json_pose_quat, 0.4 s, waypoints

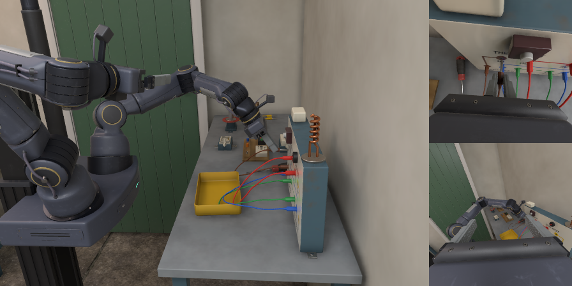R 329 -204 486, 32 94 -13, 93 -34 -12, 110. L 645 144 166, 57 -1 -82, -1 -100 0, 13. Base. Camera 573 -1003 625, -11 93 -36, 99 9 -5
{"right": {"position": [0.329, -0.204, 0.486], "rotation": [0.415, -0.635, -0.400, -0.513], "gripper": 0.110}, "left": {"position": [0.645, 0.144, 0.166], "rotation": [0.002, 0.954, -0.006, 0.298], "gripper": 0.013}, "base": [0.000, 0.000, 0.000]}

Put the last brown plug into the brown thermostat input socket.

{"right": {"rotation": [0.415, -0.635, -0.401, -0.514]}, "left": {"position": [0.656, 0.144, 0.166], "rotation": [0.003, 0.954, -0.007, 0.300], "gripper": 0.000}}
